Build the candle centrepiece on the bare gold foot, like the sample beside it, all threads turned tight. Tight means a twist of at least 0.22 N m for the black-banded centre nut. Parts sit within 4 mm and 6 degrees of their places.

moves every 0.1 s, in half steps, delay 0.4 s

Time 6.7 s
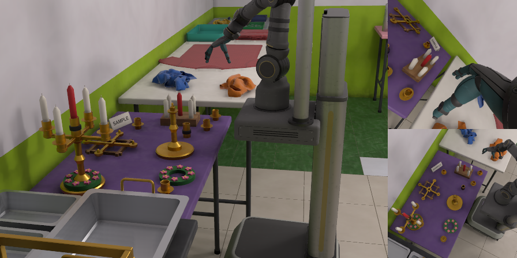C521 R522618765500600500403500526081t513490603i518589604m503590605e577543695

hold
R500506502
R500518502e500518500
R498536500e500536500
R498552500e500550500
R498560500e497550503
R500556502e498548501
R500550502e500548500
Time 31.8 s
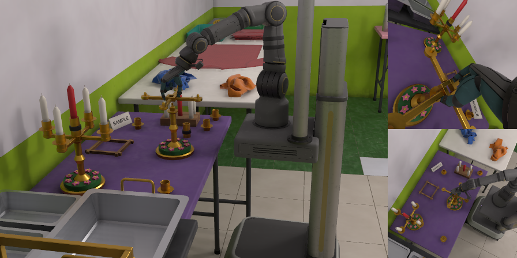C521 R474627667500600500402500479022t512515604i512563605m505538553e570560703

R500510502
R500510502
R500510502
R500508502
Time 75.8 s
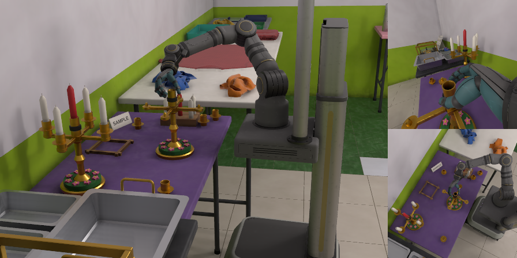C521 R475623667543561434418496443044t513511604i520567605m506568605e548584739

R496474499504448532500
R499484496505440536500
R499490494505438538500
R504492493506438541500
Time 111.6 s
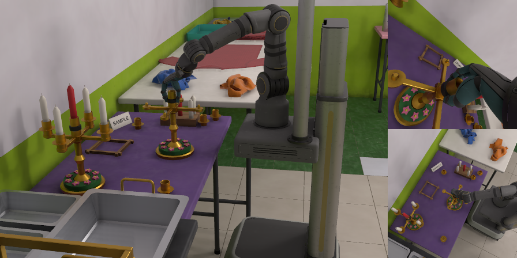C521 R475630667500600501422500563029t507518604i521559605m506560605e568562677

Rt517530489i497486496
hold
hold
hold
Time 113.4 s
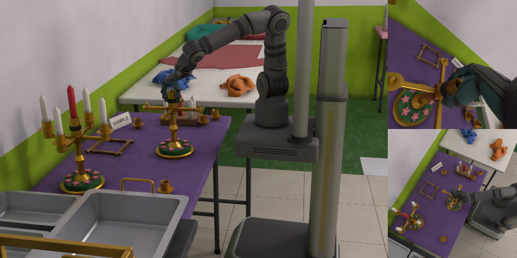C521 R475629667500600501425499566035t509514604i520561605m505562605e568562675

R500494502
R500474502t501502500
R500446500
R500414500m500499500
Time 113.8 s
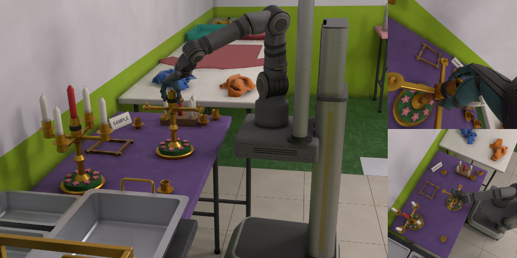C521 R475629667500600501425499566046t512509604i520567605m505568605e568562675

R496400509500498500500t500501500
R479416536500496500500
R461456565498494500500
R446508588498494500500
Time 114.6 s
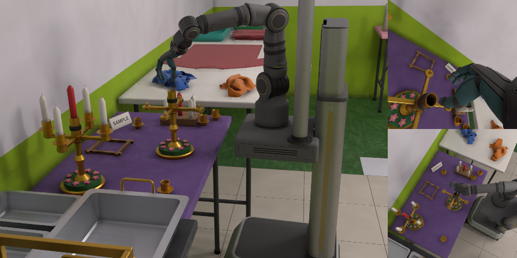C521 R470610674500600500423500564043t513511604i520567605m505567605e568561681

R440584594500494502500
R440584594500494502500
R440584594500494500500
R440584594500494500500
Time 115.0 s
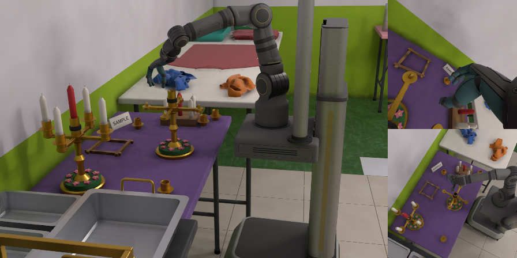C521 R459623692501600500420500560043t513511604i520567605m505567605e557562699

R440584594500494502500
R442584595501494502500
R442582593501494502500e448566551
R448578584e454568546
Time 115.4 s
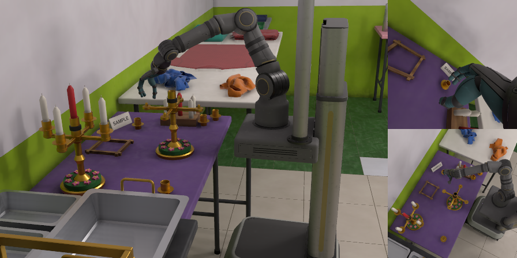C521 R448639709501600500418501557043t513511604i520567605m505567605e545568713

R458572570500496502500
R473560543
R487546521
R494526507
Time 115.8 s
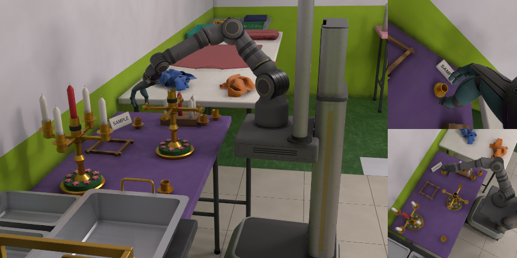C521 R437654726501600500416501554043t513511604i520567605m505567605e535579723

hold
R500500500
hold
hold
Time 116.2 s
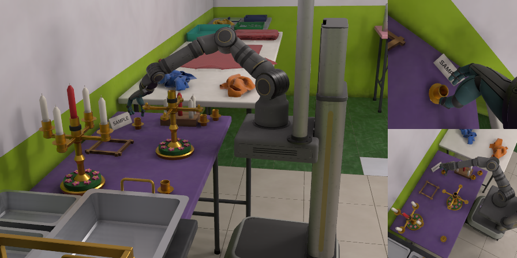C521 R432665734500600500415500553043t513511604i520567605m505567605e529589728

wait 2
R500514500t500503500i500497500m500498500
R500530500t500505500i499498500
R500538498t500502500i500498500
R500534500t500504500i500498500m500498500
R502520500t500499500i500499500m501500500
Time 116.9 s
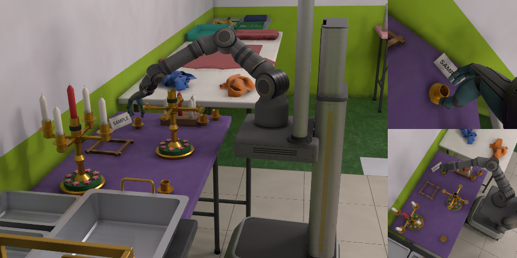C521 R432666734500600500415500553043t513511604i520567605m505567605e528589728

hold
R500500500
Rt500503500i500498500m500497500
Rt500509500i500492500m500491500
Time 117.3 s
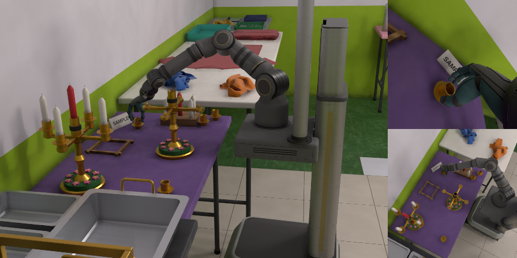C521 R432672734500600500415500553038t513515604i520565605m505565605e527591728

R500500500t500503500i500496500m500496500
Rt500506499i500497500m500498499
Rt501512497i499495499m499495498
Rt502519495i499491498m499491497
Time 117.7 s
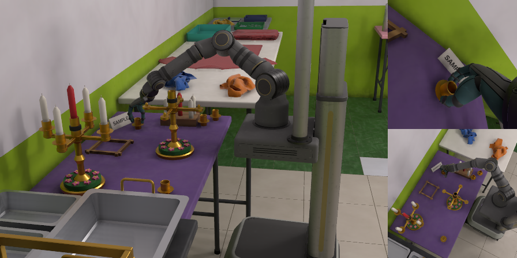C521 R432673734500600500415500553036t513515605i520564605m506563605e526592728

hold
Ri499491498m500491497
Rt501516495
hold
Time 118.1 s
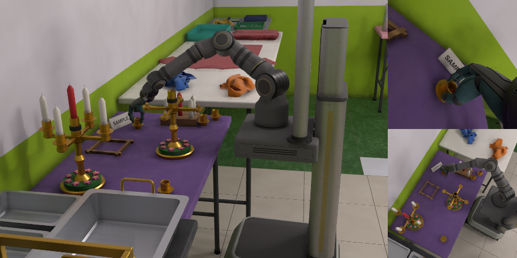C521 R432673734500600500415500553024t513522604i520559605m505559605e526592728

hold
R501476496
R505454487
R512432458
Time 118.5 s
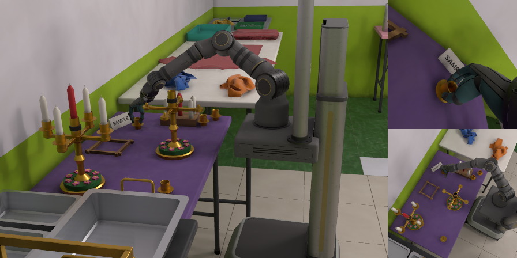C521 R432673734500600500415500553023t513523604i520558605m505558604e526592728

R522424429e527450476
R527416406
R532414397
R533412393
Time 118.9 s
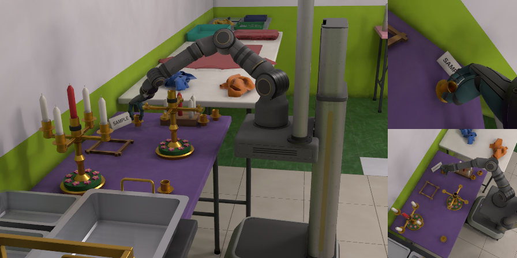C521 R433668732500600500415500553023t513523604i520558605m505558604e527590727

R533414391
R533414393
R531412392e525470459
R531412392e520476462
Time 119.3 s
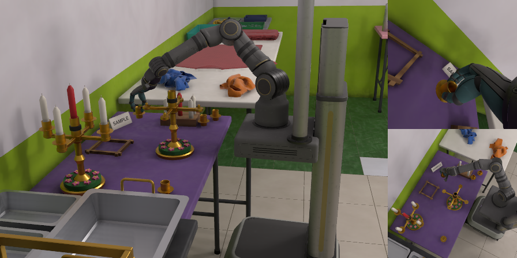C521 R438653715499600500415500553023t513523604i520558605m505558604e533580721

R530414394e515480463
R529420400
R526430412t500516495
R521458433
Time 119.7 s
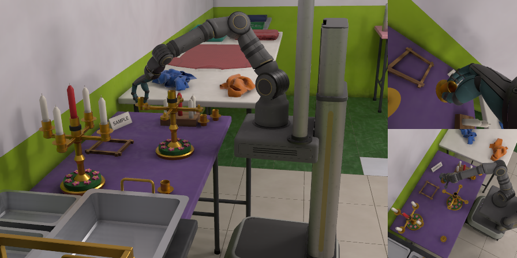C521 R444637695499600500415500553023t513523604i520558605m505558604e538572712

R512488458
R507504481
hold
hold
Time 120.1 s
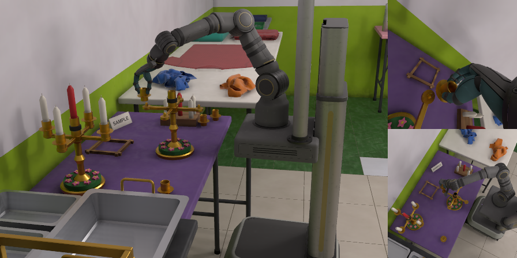C521 R449623676500600500415500553023t513523604i520558605m505558604e541568705

hold
hold
hold
hold
hold
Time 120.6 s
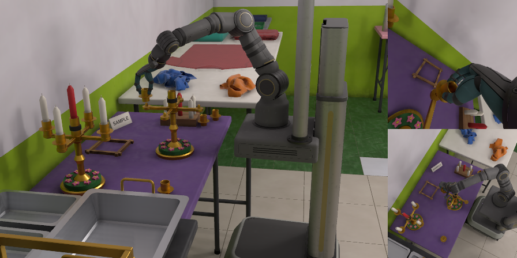C521 R450623672500600500415500553023t512523604i520557605m505558604e540568703

R500500500
R500504500
R502508500500500502500
R502510500
R502508500500502502500
R502510500
R500510502
R500510502
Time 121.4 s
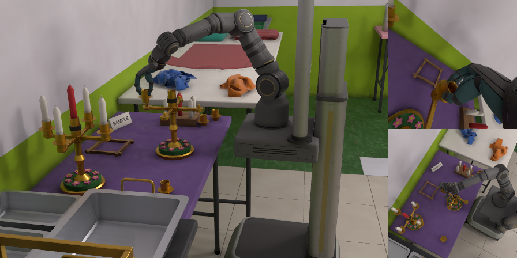C521 R450624672499600500415500553023t512523604i520557605m505558604e540568703

R500510502
R500512500
R500512500
R500512502
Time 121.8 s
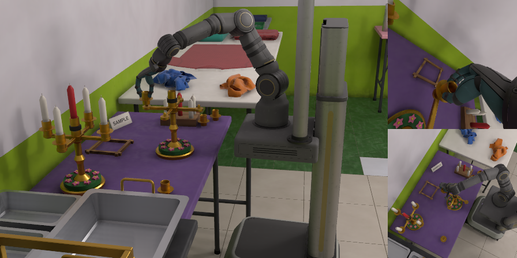C521 R451626672499600500416499553023t512523604i520557605m505558604e540568703

R500510502
R500498502
hold
hold
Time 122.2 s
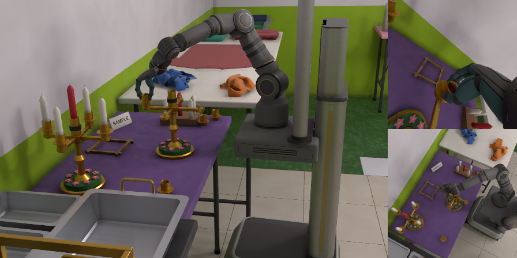C521 R450628672499600500415499553023t512523604i520557605m505558604e540568703

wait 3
Rt501513496i499494498m500493498
Rt500505499i500498500m500497500
R501500502t500499500i500501500m500501500
Rt500499500i500501500m500501500
Rt500499500i500502500m500502500
Rt500498500i500502500m500502500
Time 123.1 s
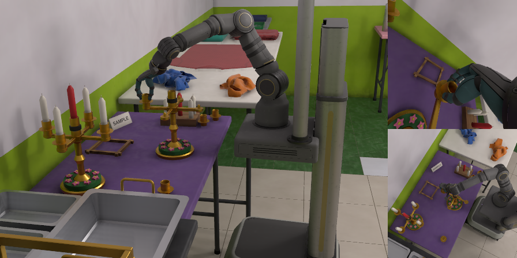C521 R450628672499600500415499553023t512522604i520557605m505559605e540568703

Rt500497500i500504500m500504500
Rt500497500i500503500
Rt500496500m500501500
Rt501497500i500501500
R500496502t501497500i500502500m500501500
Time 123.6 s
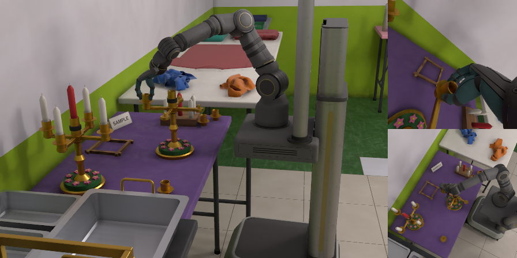C521 R451628672499600500415499553028t512520604i520560605m506561605e540568703

R500478502t501495500i500504500m500504500
R500454498i500504500
R506444477500498500500
R511452447
R520488412500496500500
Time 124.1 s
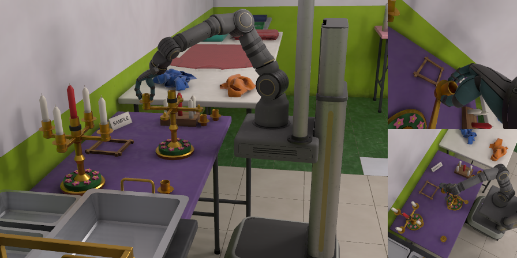C521 R451627672499600500415499553036t512515604i520564605m506564605e540568703

R525526389
R528554377500496498500e452526459
R529564375e445534454
R527568375500496500500e444540445
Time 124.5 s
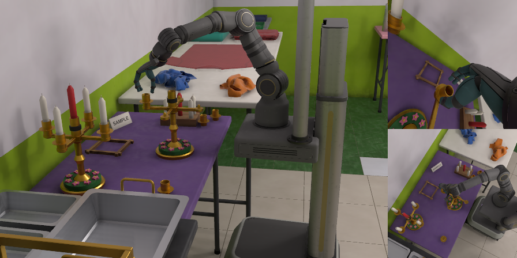C521 R452619666499600499415499553043t513512604i520567605m506567605e541567701

R529568375e448546434
R529568375500496500500
R528568377
R528568377500496500500
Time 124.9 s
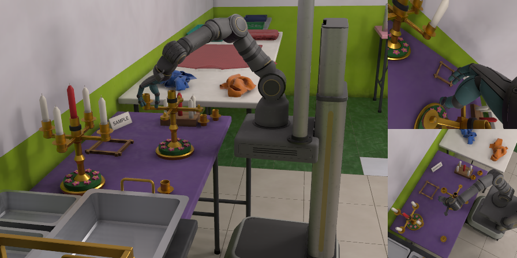C521 R457628643500600500414500551043t513512604i520567605m506567605e533572693

R529568375
R529568375498496500500
R529566375
R526566385498496500500
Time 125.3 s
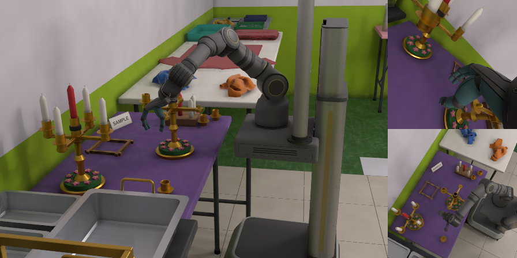C521 R462641620500600501413500549043t513512604i520567605m506567605e524581680

R523564399
R515558432
R509550463
R503532488
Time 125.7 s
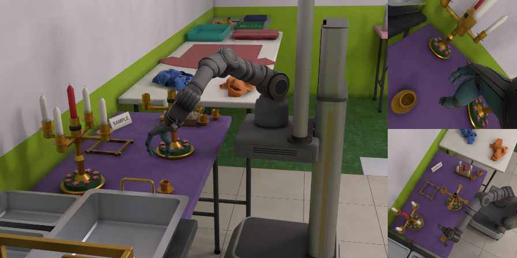C521 R468654596500600500412500548043t513512604i520567605m506567605e523595660

hold
hold
R500498502
hold
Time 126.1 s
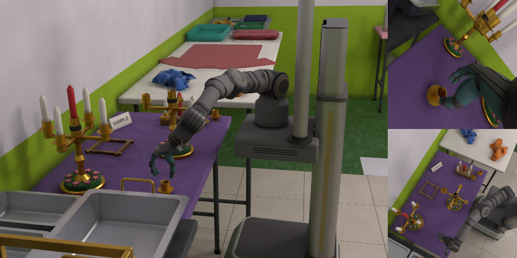C521 R470665584500600500412500547043t513512604i520567605m506567605e528610646

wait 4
R498498501
hold
hold
hold
R501514504t500502500
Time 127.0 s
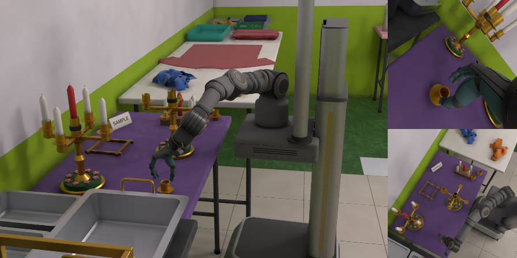C521 R470666584500600500412500547043t513512604i520567605m506567605e528611645

R503530505t500507500i500497500m500498500
R503540505t500502500i500498500
R501536502t500504500i500498500
R500522502t500498500m500499500
hold
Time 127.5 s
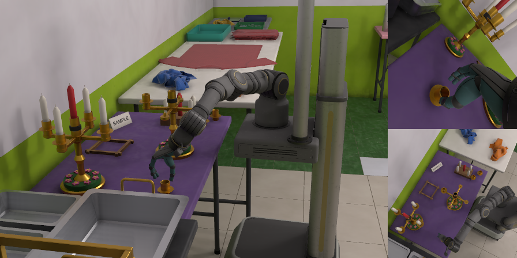C521 R470666584500600500412500547043t513512604i520567605m506567605e528612645

hold
Rt500502500i500498500m500498500
Rt500508500i500492500m500492500
Rt500506500i500494500m500494500
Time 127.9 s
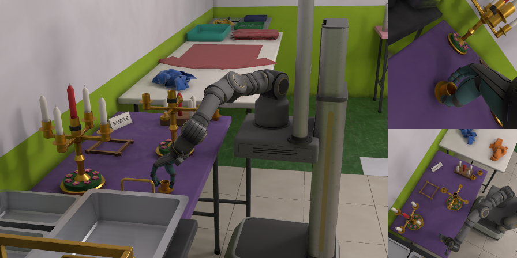C521 R471673584500600500412500547037t513516604i520565605m506565605e527614645

Rt500505500i500498500m500498500
Rt501511498i499495499m500495499
Rt501518495i499492498m500492497
hold
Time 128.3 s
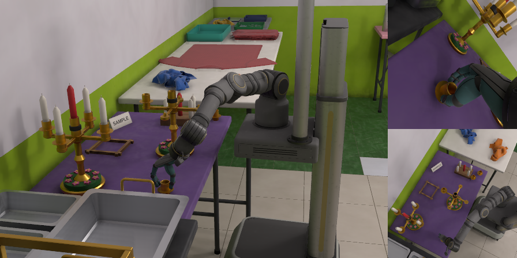C521 R470673584500600500412500547030t513518604i520561605m506561605e527614645

Rt501516495i499491498m499490497
hold
hold
R501478506e494490509
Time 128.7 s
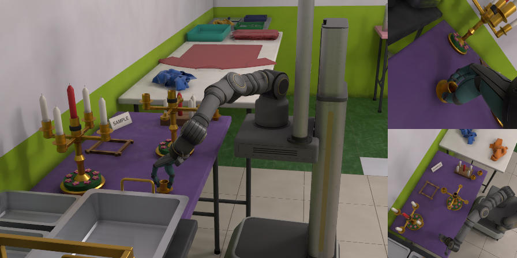C521 R470673584500600500412500547023t513523604i520558605m506559605e527614645

R501456515e489470520
R498432541e476436548
R497424569e472410573
R498416592e475398595
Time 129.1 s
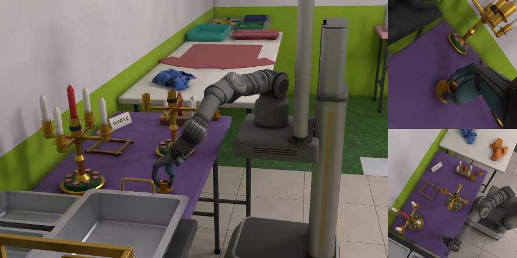C521 R470673584500600500412500547022t513523604i519557605m505558605e527614645

R497412602
R498410607
R497410606
R497410606
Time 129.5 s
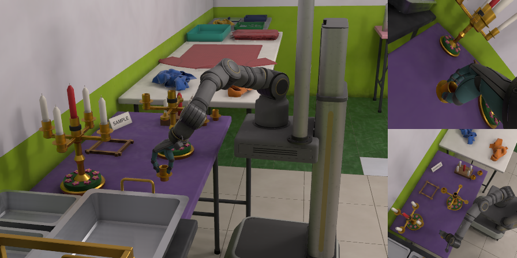C521 R470661592500600500412500547022t513523604i519557605m505558605e523603653

R497410606
R498410607e550436582
R497410606e556442575
R497416598e561452562
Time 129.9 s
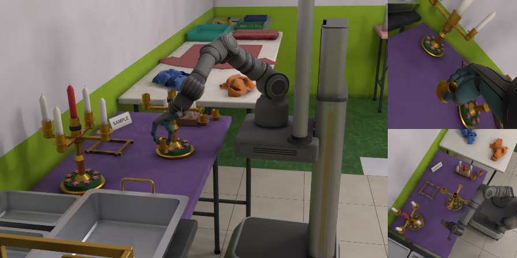C521 R470645611500600499412500547022t513523604i519557605m505558605e523585671

R497428588t500516495e561460546
R498460565
R499490545
R499504522
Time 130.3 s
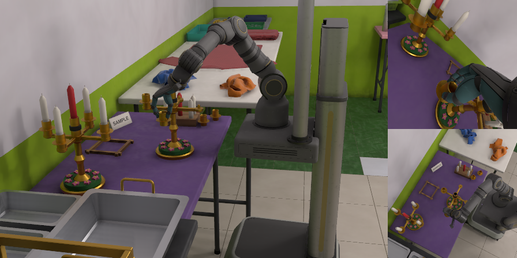C521 R469629631500600499412500547022t513523604i519557605m505558605e532572687

R500504510
hold
hold
hold
